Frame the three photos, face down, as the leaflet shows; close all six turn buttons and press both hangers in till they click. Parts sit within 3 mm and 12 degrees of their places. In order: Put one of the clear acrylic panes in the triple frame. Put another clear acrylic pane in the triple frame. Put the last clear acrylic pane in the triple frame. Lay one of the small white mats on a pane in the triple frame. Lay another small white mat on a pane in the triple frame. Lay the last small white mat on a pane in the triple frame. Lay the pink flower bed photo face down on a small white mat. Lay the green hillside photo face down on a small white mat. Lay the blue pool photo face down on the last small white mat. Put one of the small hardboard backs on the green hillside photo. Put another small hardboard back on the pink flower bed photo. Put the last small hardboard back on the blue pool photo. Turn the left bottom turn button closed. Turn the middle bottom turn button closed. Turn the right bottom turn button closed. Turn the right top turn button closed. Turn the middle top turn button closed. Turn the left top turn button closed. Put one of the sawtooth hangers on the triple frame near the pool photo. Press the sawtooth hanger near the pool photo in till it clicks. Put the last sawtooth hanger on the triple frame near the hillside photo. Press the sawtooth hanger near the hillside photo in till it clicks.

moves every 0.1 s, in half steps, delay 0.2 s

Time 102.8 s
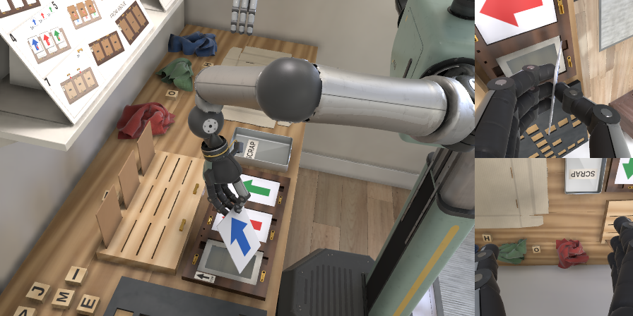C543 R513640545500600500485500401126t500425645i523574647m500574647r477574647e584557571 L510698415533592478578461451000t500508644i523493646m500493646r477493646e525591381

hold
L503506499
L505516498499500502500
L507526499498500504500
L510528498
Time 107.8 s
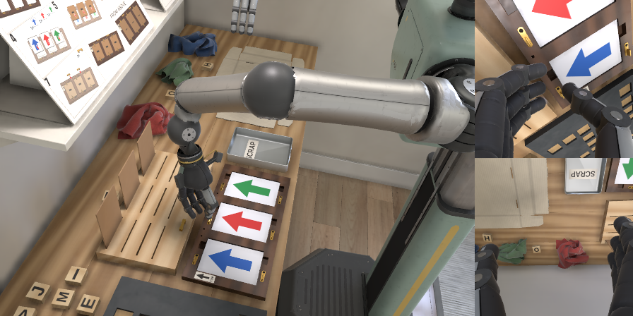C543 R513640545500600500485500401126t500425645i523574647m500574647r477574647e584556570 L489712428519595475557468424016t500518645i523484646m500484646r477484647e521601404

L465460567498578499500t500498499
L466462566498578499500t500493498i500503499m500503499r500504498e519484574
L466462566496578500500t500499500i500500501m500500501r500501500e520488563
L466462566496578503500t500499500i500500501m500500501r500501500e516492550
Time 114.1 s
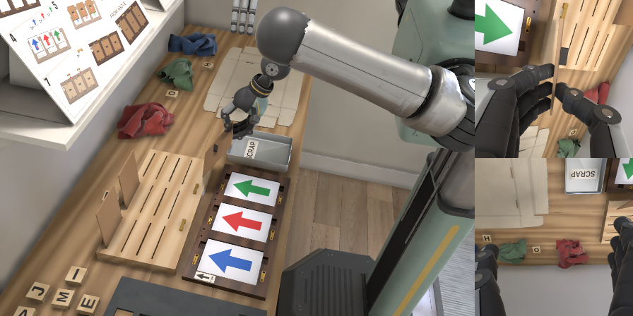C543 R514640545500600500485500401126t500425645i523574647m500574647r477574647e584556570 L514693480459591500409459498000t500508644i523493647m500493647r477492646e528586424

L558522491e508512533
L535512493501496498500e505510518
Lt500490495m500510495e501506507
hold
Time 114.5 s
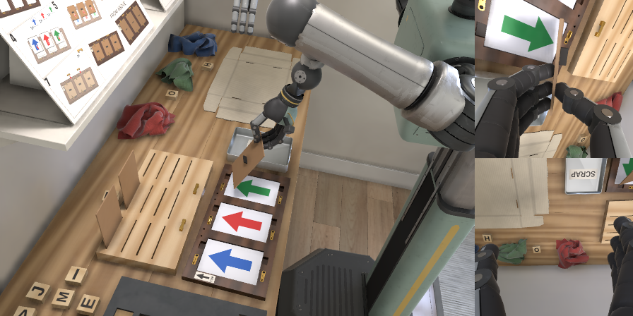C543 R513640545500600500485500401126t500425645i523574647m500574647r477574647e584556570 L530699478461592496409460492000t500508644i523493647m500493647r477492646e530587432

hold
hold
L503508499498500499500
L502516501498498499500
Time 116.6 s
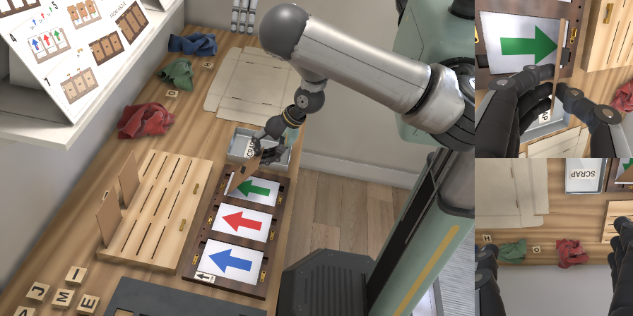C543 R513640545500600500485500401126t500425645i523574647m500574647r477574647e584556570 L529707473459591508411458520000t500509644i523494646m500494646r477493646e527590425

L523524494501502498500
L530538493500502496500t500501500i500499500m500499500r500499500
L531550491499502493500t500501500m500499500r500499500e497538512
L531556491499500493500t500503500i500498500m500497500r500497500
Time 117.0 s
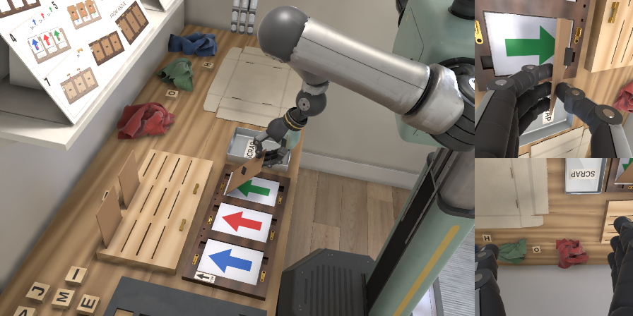C543 R514640545500600500485500401126t500425645i523574647m500574647r477574647e584556570 L533711472460591509411459521001t500511644i523492647m500492647r477492646e526595427

L526562493499500493500t500508500i500492499m500492499r500493500e494558504
L521560493499500493500t500513500i500487499m500487499r500488500e486576482
L517550493t500516500i500484499m500487500r500489500e490566484
L519538494t500509500i500492500m500492500e495548496
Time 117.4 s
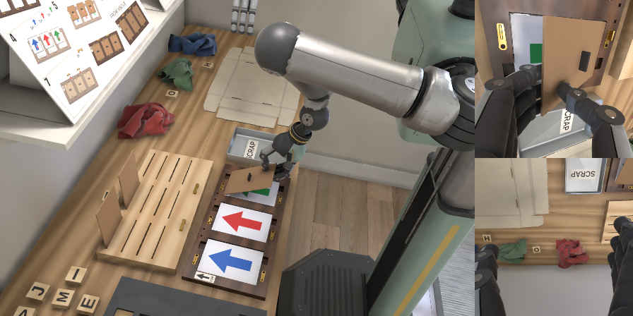C543 R514640545500600500485500401126t500425645i523574647m500574647r477574647e584556570 L539724471465593508409464522010t500515644i523487647m500487646r477487646e525607428

L522520495t500503500m500497500e501530503
L523508494t500499500i500501500r500499500e499524497
L521502493e497522492
L516500495e498520490
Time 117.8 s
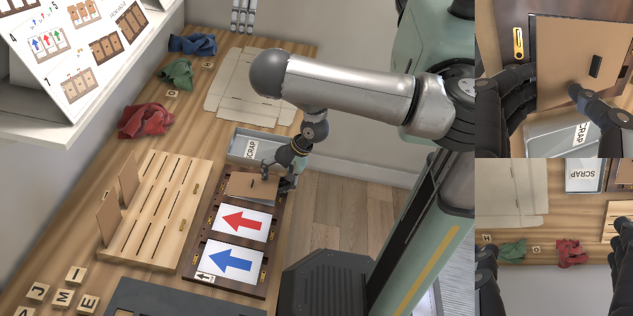C543 R513640545500600500485500401126t500425645i523574647m500574647r477574647e584556570 L542731470466594508409465522030t500525645i523477646m500478646r477478647e525615428

hold
hold
hold
hold
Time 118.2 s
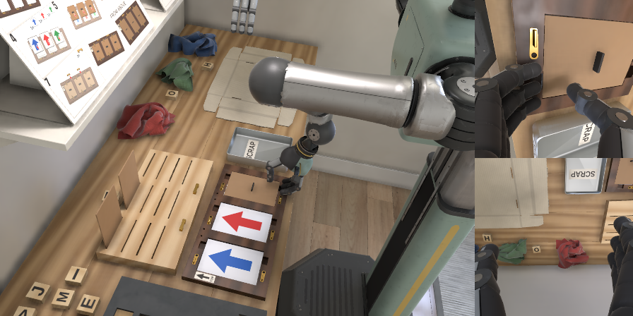C543 R513640545500600500485500401126t500425645i523574647m500574647r477574647e584556571 L545731469466594508409465522029t500524645i523477646m500478646r477478647e525618427

L502480496t500499500m500501500r500502500
L497458492t500496500i500504500m500504500r500505500
L478438487
L455424482t500496500m500504500r500505500
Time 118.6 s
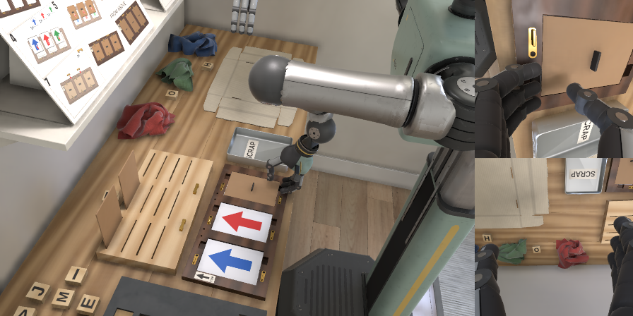C543 R513640545500600500485500401126t500425645i523574647m500574647r477574647e584556571 L545727469466594508409465522027t500523645i523478646m500478646r477479647e525615426

L423426480501498503500t500496500i500504500m500504500r500504500
L397438478t500496500i500504500m500504500
L382442478501498503500i500504500e497444407
L377444478501498503500t500497499i500501500m500501500r500502499e503452417
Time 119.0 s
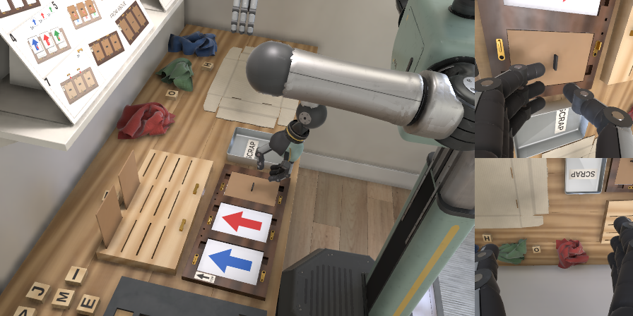C543 R514640545500600500485500401126t500425645i523574647m500574647r477574647e584556571 L529712465465593508409464521018t500519645i523483646m500483646r477484647e522601410

L374444480500500504500t500500501r500501500e507460427
L375446479502500505500t500498500i500501500m500501500r500501500e508468437
L375446479t500493498i500504499m500503499r500504499e509476451
L372450480501498503500t500499500i500500501m500499500r500501500e507482468
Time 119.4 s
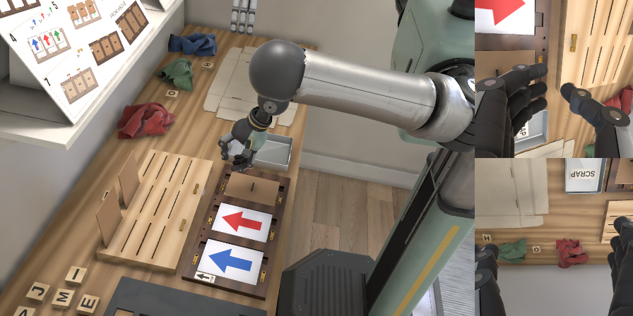C543 R513640545500600500485500401126t500425645i523574647m500574647r477574647e584556571 L501700461462592508410462520015t500517645i523484646m500485646r477486646e523592395

L368464482501498503500i500500501m500500501r500499500e503496486
L369478485500498504500e498508504
L369490485500498504500e494520517
L368498489503498504500m500501500e490526533
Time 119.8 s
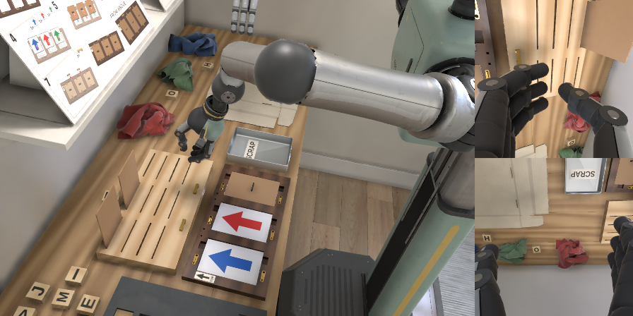C543 R513640545500600500485500401126t500425645i523574647m500574647r477574647e584556571 L473692457461592508410460519013t500515644i523485647m500485647r477486646e524590391

L383508494e489542541
L399516497500500504500e489556546
L434522499e491552540
L463518502
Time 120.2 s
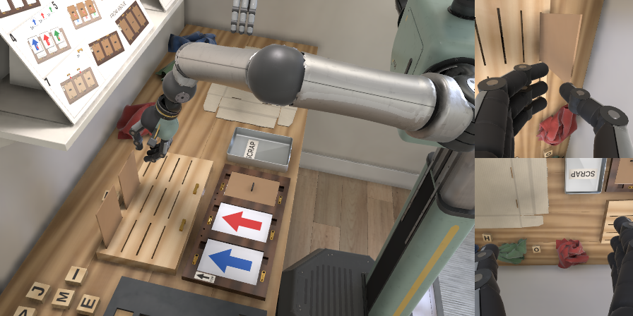C543 R513640545500600500485500401126t500425645i523574647m500574647r477574647e584556571 L446694455459591508411459518013t500516645i523485647m500485647r477485646e522598398

L487510503
hold
hold
L504498497
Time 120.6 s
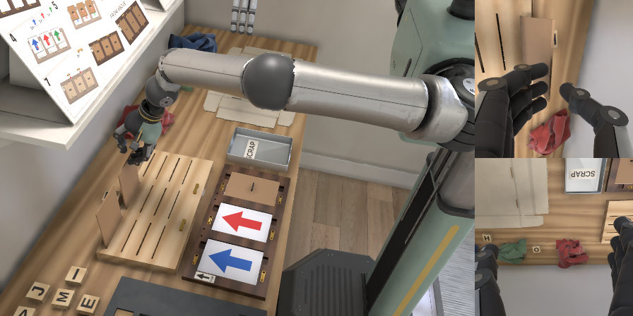C543 R513640545500600500485500401126t500425645i523574647m500574647r477574647e584556571 L441696456459591508411458518013t500516645i523485647m500485647r477485646e521601402

L502500496
L503508499
L504518502503498499500
L504524502
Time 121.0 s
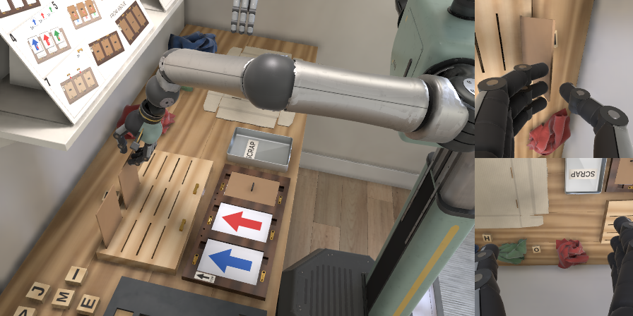C543 R513640545500600500485500401126t500425645i523574647m500574647r477574647e584556571 L441697456458591508411458518013t500516645i523485647m500485647r477485646e521602402

L503524499
L504520497
L503512499
hold
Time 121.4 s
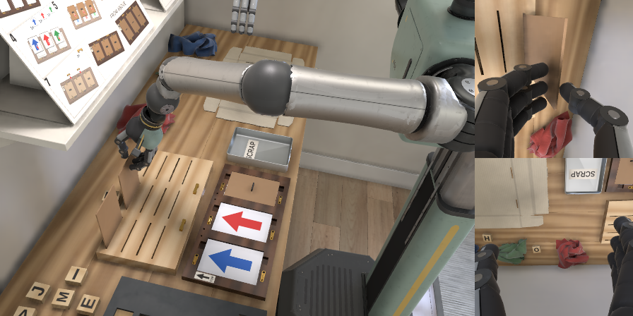C543 R513640545500600500485500401126t500425645i523574647m500574647r477574647e584556571 L441702456459591509411458517013t500516645i523485647m500485647r477485646e521606403

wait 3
Lt500499500i500503499m500502499r500501500
Lt500496500i500506499m500506499r500505500
Li500506500m500505500
Lt500496500i500505500m500504500r500505500
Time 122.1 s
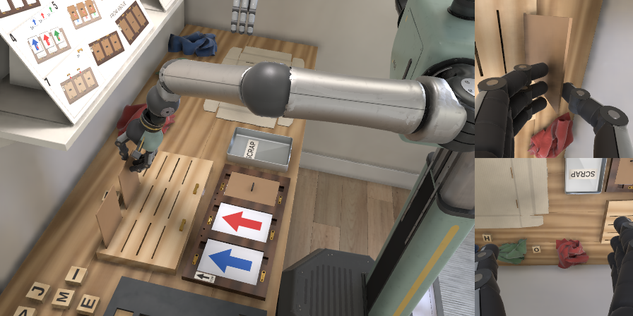C543 R513640545500600500485500401126t500425645i523574647m500574647r477574647e584556571 L441703456459591509411458517012t500515645i523486647m500486647r477486646e521606403

Lt500496500i500505500m500504500r500505500
Lt500501500i500503500m500505500r500505500
Lt500501500i500500499m500505500r500502500
Lt500494498i500503499m500502499r500502499
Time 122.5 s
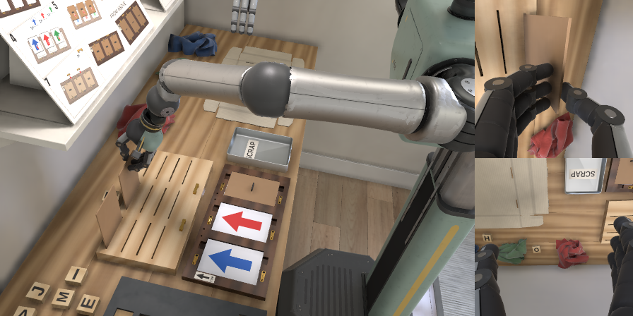C543 R513640545500600500485500401126t500425645i523574647m500574647r477574647e584556571 L441703456459591509411458517004t500513645i523491647m500491647r477491647e521606403

Lt500487495i500506498m500503498r500504498
Lt500483492i500508497m500505497r500506497
Lt500485493m500506497
L504492497i500509497m500508497r500508497
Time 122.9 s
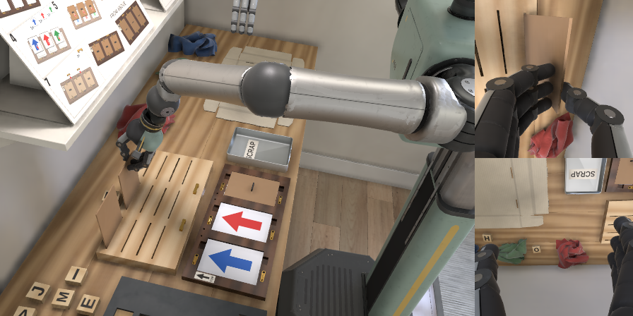C543 R513640545500600500485500401126t500425645i523574647m500574647r477574647e584556571 L441703456459591509411458517002t500511645i523492647m500492647r477492647e521606403

L505482498
L513468495
L529458492i500508496m500507497r500507497
L556456485499502502500
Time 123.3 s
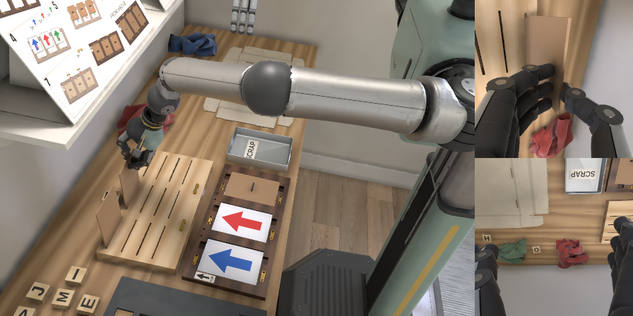C543 R513640545500600500485500401126t500425645i523574647m500574647r477574647e584556571 L442700456459591509411458517001t500511645i523493647m500493646r477493646e521604401

L581462480500504500500
L608474471499508497500e514462427
L622486464499514497500e518468422
L633494461499518497500e523476418
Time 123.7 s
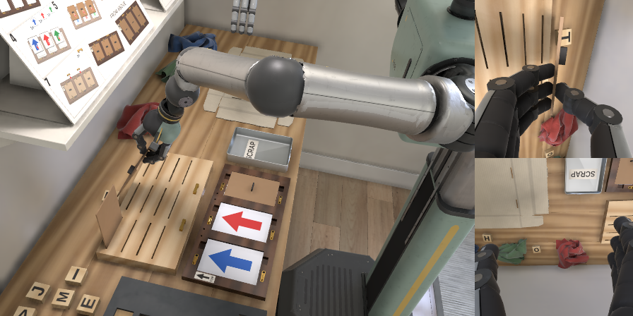C543 R513640545500600500485500401126t500425645i523574647m500574647r477574647e584556571 L458692453459591510411458520000t500508643i523493646m500493646r477493646e523595388

L636498460499520497500e525484421
L636500460499520497500e527488426
L633502461499520497500e528492434
L628506461500520496500e527498444
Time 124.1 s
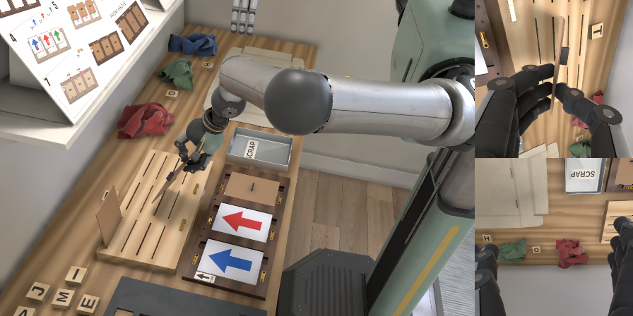C543 R513640545500600500485500401126t500425645i523574647m500574647r477574647e584556571 L487692444462591515415459532000t500508643i523493646m500493646r477493646e529590370

L625514463498520495500
L614522467497518496500
L598528472499514497500t500490496i500509497m500507497r500508497e512536461
L572526480499510497500e509542469
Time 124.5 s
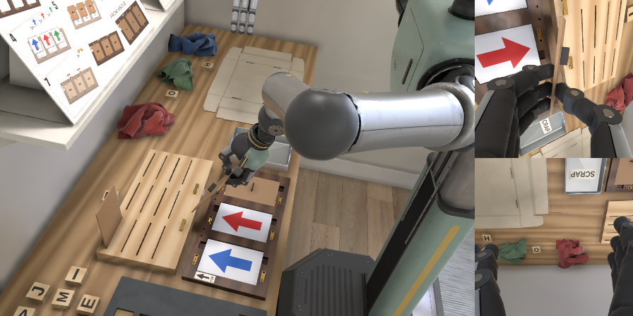C543 R514640545500600500485500401126t500425645i523574647m500574647r477574647e584556570 L513695437466592519419461544000t500508643i523493646m500493646r477493646e534591358

L547518485498508499500e506532478
L523508494500504500500
hold
hold
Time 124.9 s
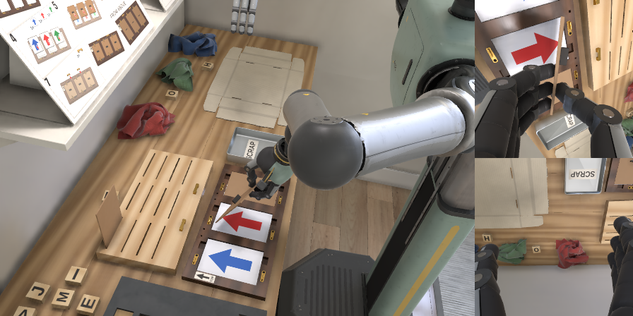C543 R513640544500600500485500401126t500425645i523574647m500574647r477574647e584556570 L524699433468592521422462549000t500509644i523494647m500493646r477493647e536598353

hold
hold
L500506500499498502500
L499516502
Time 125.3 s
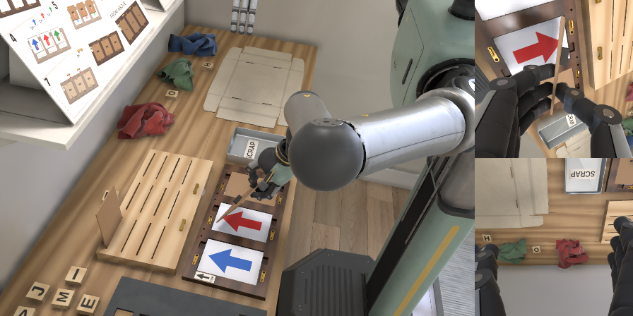C543 R513640545500600500485500401126t500425645i523574647m500574647r477574647e584557570 L524699433468592521422462549000t500509644i523494647m500493646r477493647e536598353

L501524503499496502500
L501526503498494504500
L499522506498492504500
L497514510501488503500
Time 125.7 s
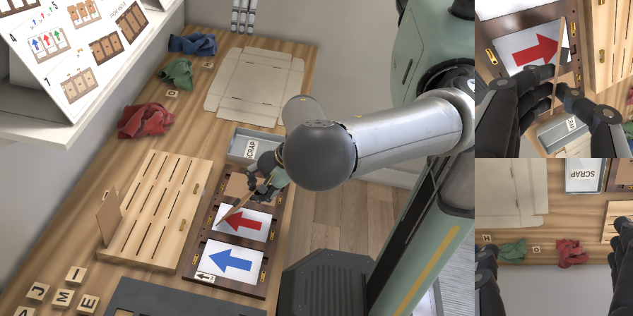C543 R513640545500600500485500401126t500425645i523574647m500574647r477574647e584557570 L524704434466592519421461547000t500509644i523494647m500493646r477493647e533601357

L497508516501478503500
L497502521501470503500
L495500524501468503500
L494500522501470503500
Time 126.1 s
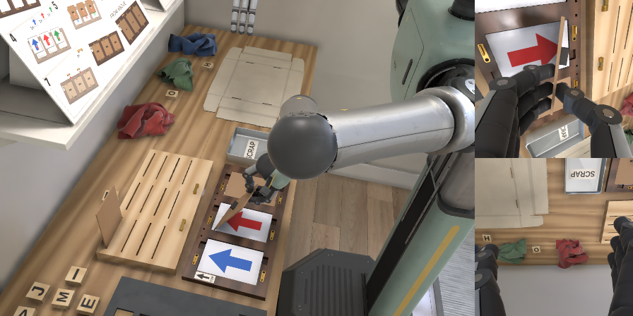C543 R513640544500600500485500401126t500425645i523574647m500574647r477574647e584556570 L523706437462591514415459534000t500509644i523494647m500493646r477493647e528602367

L497500516501478503500
L500500509501486503500i500509495r500508496e490496539
hold
hold
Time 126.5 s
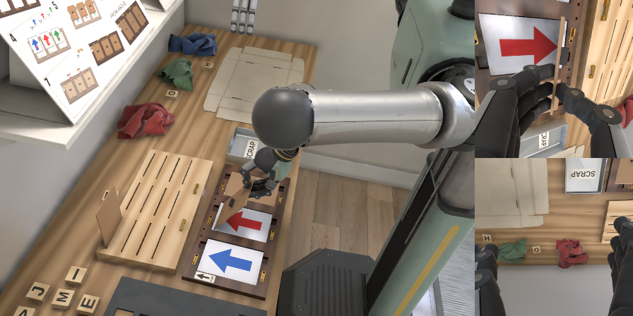C543 R513640545500600500485500401126t500425645i523574647m500574647r477574647e584556570 L521707441459591508411458519000t500509644i523494647m500493646r477493647e524602380

hold
hold
L505504498500502500500t500492497i500506497m500505498r500506497
L513512497501504498500t500497499i500502499m500502499r500502499
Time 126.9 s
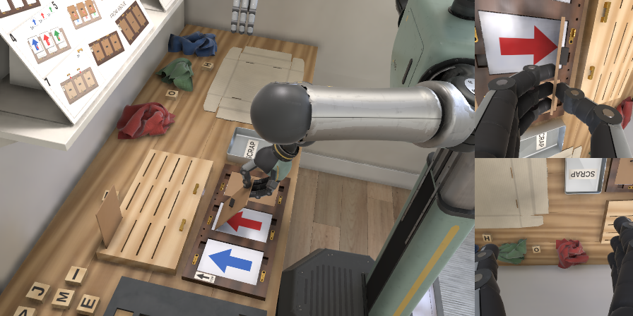C543 R513640545500600500485500401126t500425645i523574647m500574647r477574647e584556570 L521707441458591508411458519000t500509644i523494646m500493646r477493646e524601380

L523524494502504496500t500501500i500499500m500499500r500499500
L531538491501504494500
L533550492499502493500t500501500m500499500r500499500
L533558492499500493500t500501500i500500499r500499500
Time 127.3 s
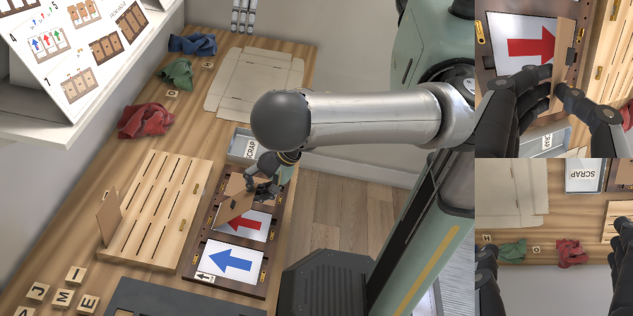C543 R514640545500600500485500401126t500425645i523574647m500574647r477574647e584556570 L526712440461592509411460521001t500510644i523492647m500492647r477492647e524606378

L525560494499500493500t500503500i500498500m500497500r500497500
L521560494499500493500t500508500i500492499m500492499r500492499
L518550495t500514500i500488499m500487499r500487499e512558486
L520538496499500497500t500517500i500485499m500486499r500486499e509550487
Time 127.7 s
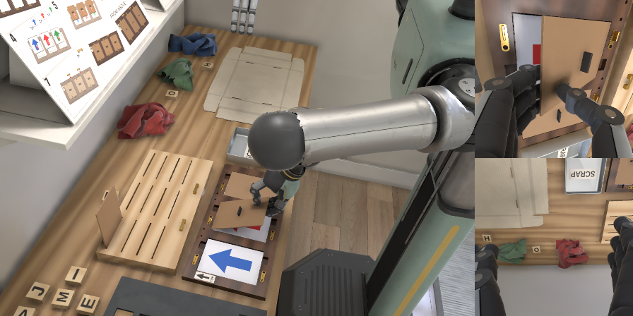C543 R513640545500600500485500401126t500425645i523574647m500574647r477574647e584556570 L531725438466594508409465521007t500513644i523488647m500488647r477488647e524617378

L523522494t500515500i500487499m500490500r500491500
L523508494t500505500i500496500m500497500r500497500
L521500494t500498501i500502501m500501501r500501501
L515498496
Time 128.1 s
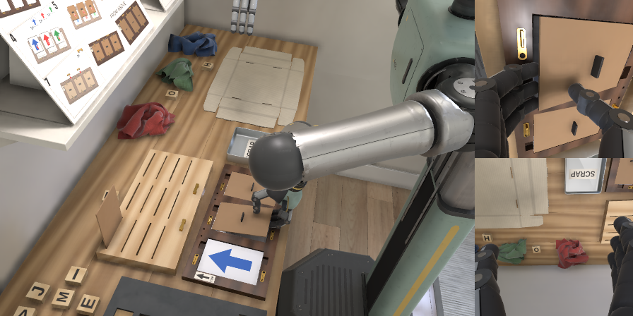C543 R513640545500600500485500401126t500425645i523574647m500574647r477574647e584556571 L535731437467594508408466521035t500528644i523474646m500476646r477476646e525624377

L510498498
Lm500501500r500501500
Lm500501500
Lt500499500
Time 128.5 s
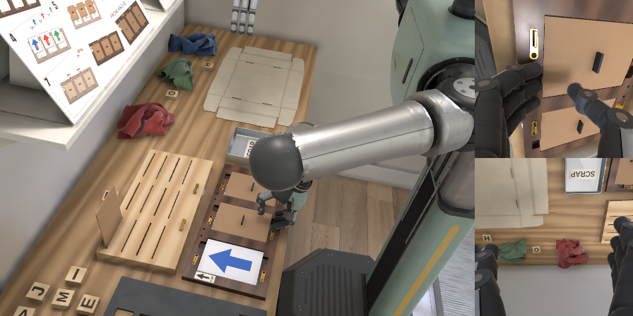C543 R513640545500600500485500401126t500425645i523574647m500574647r477574647e584556571 L537731437467594508408466521030t500524645i523478647m500477647r477477647e525625377

L503496499t500498500i500502500m500502500r500502500
L502482496t500494500i500505500m500505500r500505500
L496462494i500505500m500506500r500505500
L478438489501500503500t500495500i500505500m500506500r500505500
L458424486t500498499i500502499m500502499r500502499
L427428482501498503500t500493498i500504499m500504499r500504499
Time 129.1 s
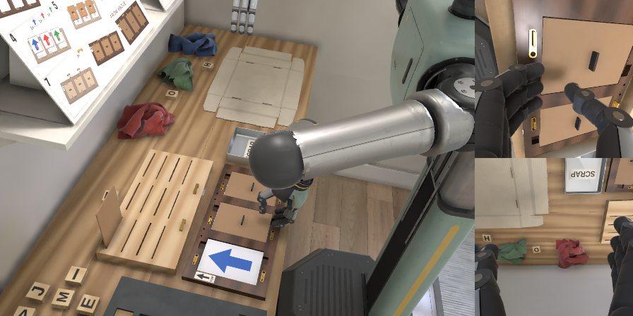C543 R513640545500600500485500401126t500425645i523574647m500574647r477574647e584556571 L536725436467594508408466521020t500520645i523482647m500482647r477481647e525619375

L398436481t500498500i500502500m500502500r500503500e522438437
L381442479500498504500t500495499i500502500m500503500r500502500e527444444
L376444479t500491497i500505499m500505499r500505499
L378446480501498503500t500501500i500500501m500499500r500500501
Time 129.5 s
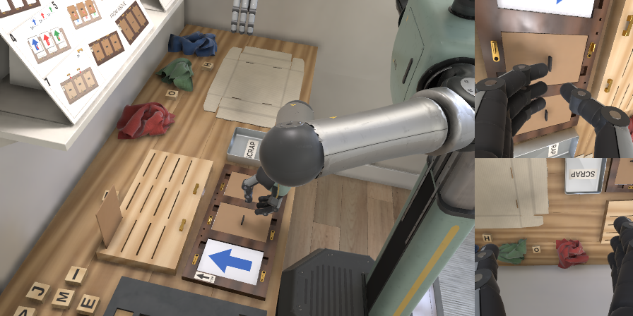C543 R514640545500600500485500401126t500425645i523574647m500574647r477574647e584557570 L518710432465593508409464520012t500516644i523485646m500485646r477485646e530605362

L376444481500498504500t500503501i500499500m500499500r500500501
L377448482500498504500t500505502r500498501
L377452482500498504500i500499500e499480506
L375464483e489486522
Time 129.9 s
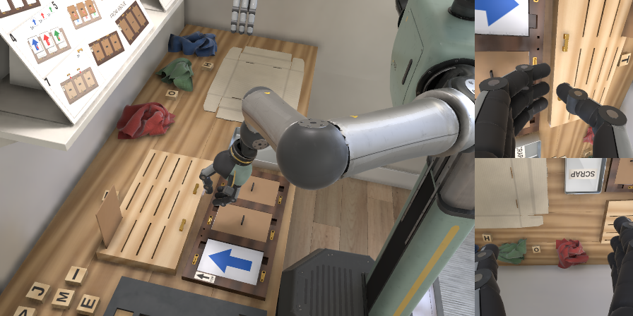C543 R513640544500600500485500401126t500425645i523574647m500574647r477574647e584557570 L491699428463592508410462519010t500514644i523486647m500486646r477486647e533600357

L369476485500498504500e484494532
L370490488e478506545
L370498488500498504500e472518557
L384508492e469524567
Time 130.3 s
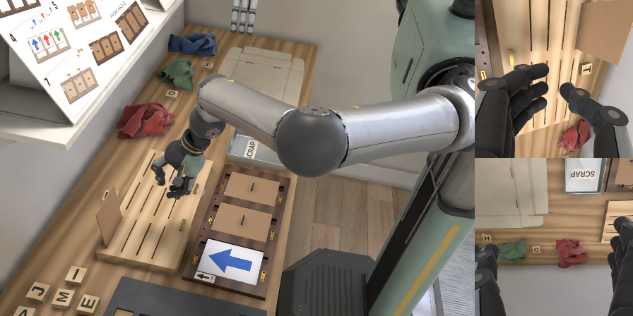C543 R513640545500600500485500401126t500425645i523574647m500574647r477574647e584557571 L462692425461592508410460518012t500516645i523485647m500486646r477485647e530598364

L399516497e471530573
L433518501501500503500e478528558
L465518503e488520539
L488510501
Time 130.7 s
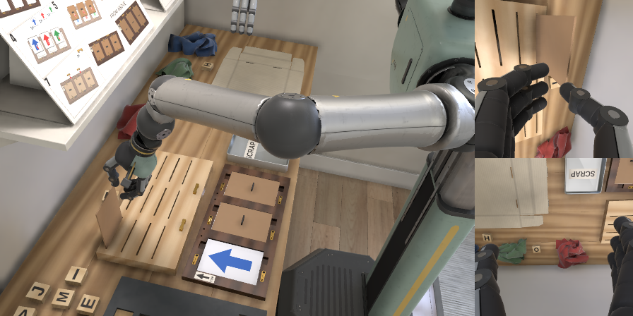C543 R513640545500600500485500401126t500425645i523574647m500574647r477574647e584556571 L438694423460591508411459518012t500516645i523485647m500486646r477485647e524603377

hold
L503498499
hold
L502502501
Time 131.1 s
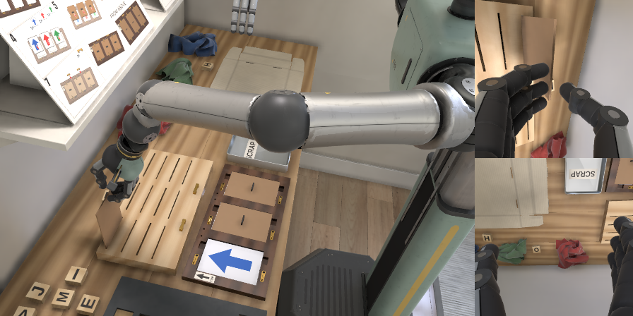C543 R514640545500600500485500401126t500425645i523574647m500574647r477574647e584556571 L435696423459591508411458518012t500516645i523485647m500486646r477485647e524604379

L504508502
L504516502
L504524502501500503500
L502526501
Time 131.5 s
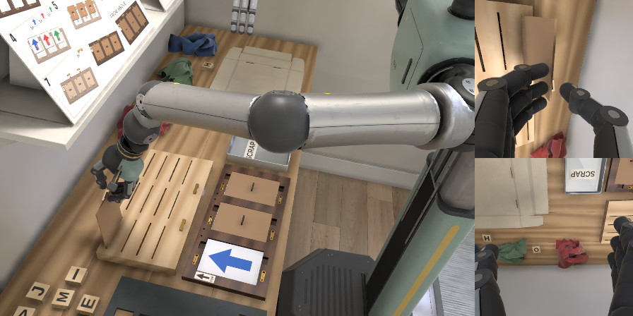C543 R513640545500600500485500401126t500425645i523574647m500574647r477574647e584556571 L435698424459591508411458517012t500516645i523485647m500486646r477485647e523605379

L503520499
L502510501
L503504499
L503500499
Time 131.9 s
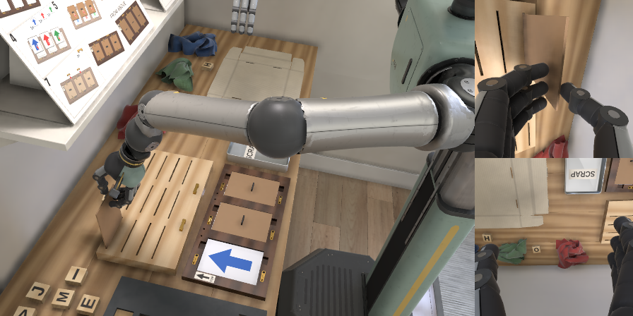C543 R513640545500600500485500401126t500425645i523574647m500574647r477574647e584556571 L435703424458590508411457517012t500516645i523485647m500486646r477485647e523608380

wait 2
Lt500497500i500503500m500503500r500504499
Lt500495500i500505500m500504500r500506499
Lr500506500
Lt500495500i500505500m500504500r500505500
